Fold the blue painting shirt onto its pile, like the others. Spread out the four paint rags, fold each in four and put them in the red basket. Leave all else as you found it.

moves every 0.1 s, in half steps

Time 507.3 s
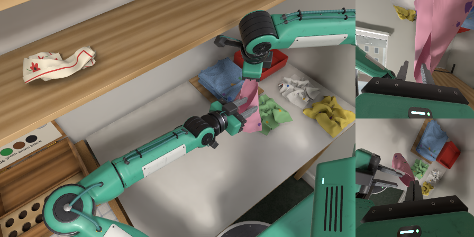C554 R546636387516594531524465591001e629599380 L550656376581518556444499583035e433632289

L511524505
L499536498
L494548495
L492554496
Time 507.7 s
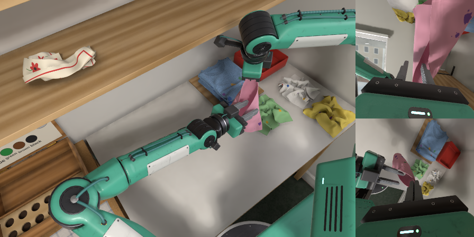C554 R546636387516594531524465591001e629599380 L551661377581517556444499583035e434634291

L492554496e486550508
L492550496e485552506
L491548494e487546502
L491544494e487542499
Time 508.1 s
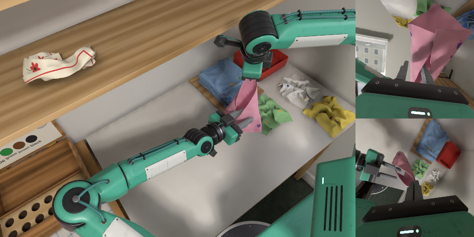C554 R546636387516594531524466591001e629599380 L549672377581517556443499582035e431643293

L491540494e490540500
L492532496e493532500
L495524496e490526497
Le493516497
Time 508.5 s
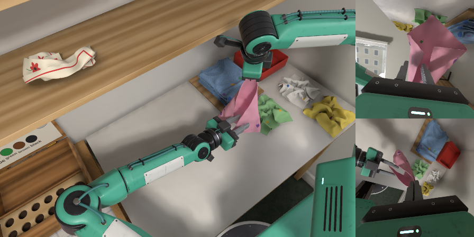C554 R546636387516594531524465591001e629599380 L547681376581517556443499582035e430649292

hold
hold
hold
hold
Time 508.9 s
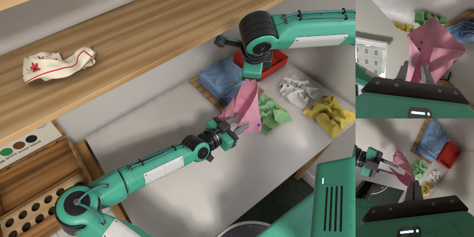C554 R546636387516594531524465591001e629599380 L547681376581517556443499582035e429649292

hold
hold
hold
hold
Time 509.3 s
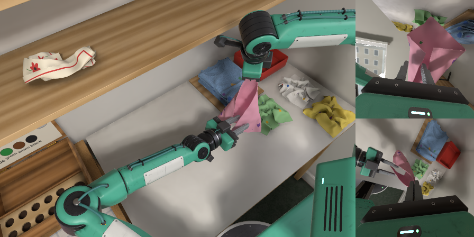C554 R546636387516594531524465591001e629599380 L547681376581517556443499582035e429649292

hold
hold
hold
hold
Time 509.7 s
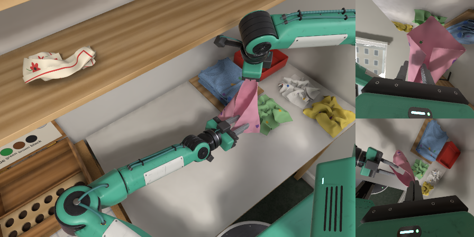C554 R546636387516594531524465591001e629599380 L547681376581517556443499582035e429649292

hold
hold
hold
hold
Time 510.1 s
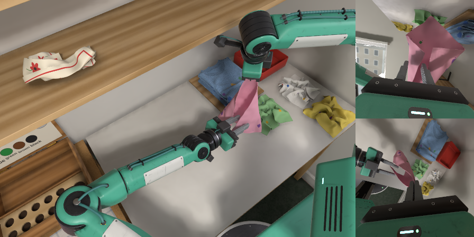C554 R546636387516594531524465591001e629599380 L547681376581517556443499582035e429649292

hold
hold
hold
hold
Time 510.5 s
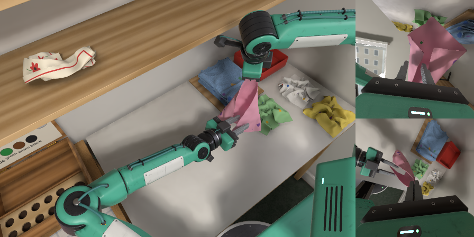C554 R546636387516594531524465591001e629599380 L547681376581517556443499582035e429649292

hold
hold
hold
hold
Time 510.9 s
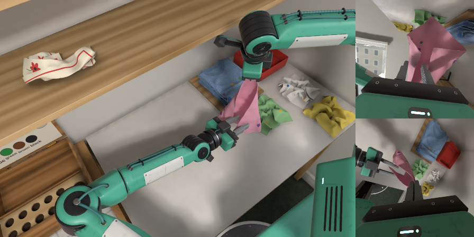C554 R546636387516594531524465591001e629599380 L547681376581517556443499582035e429649292

hold
hold
hold
hold
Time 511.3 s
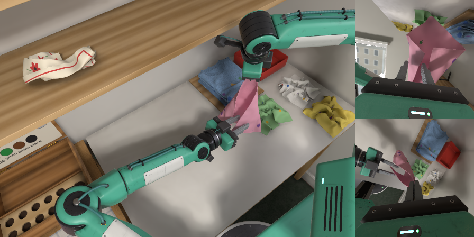C554 R546636387516594531524465591001e629599380 L547681376581517556443499582035e429649292

hold
hold
hold
L499506496
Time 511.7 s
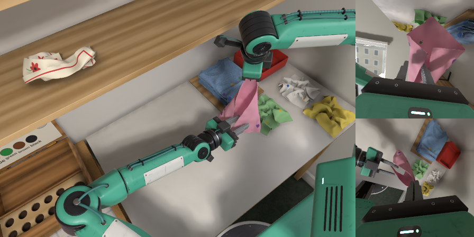C554 R546636387516594531524465591001e629599380 L547681376581517556443499582035e429649292

L498512494
L494516492
L493520490500500500497
L492522489
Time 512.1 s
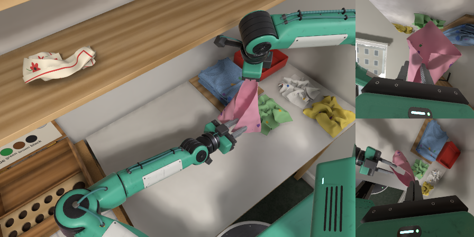C554 R546636387516594531524465591001e629599380 L545684375581517556443499582032e428652291

L492524489
L492524489
L492522489
L494518492
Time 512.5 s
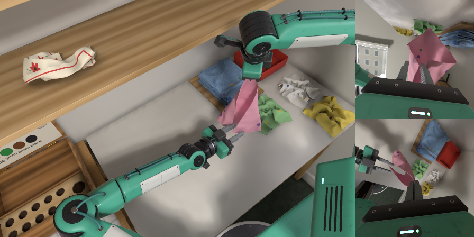C554 R546636387516594531524465591001e629599380 L543689373581517556443499582032e426657289

L497512495
L499506496
hold
hold
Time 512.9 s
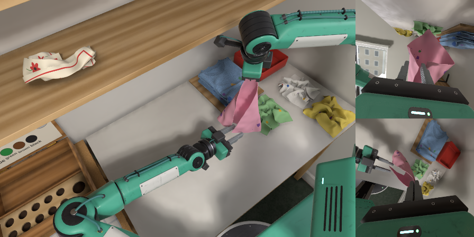C554 R546636387516594531524465591001e629599380 L543690373581517556443499582032e425659288

L502502499500500500468
hold
hold
hold
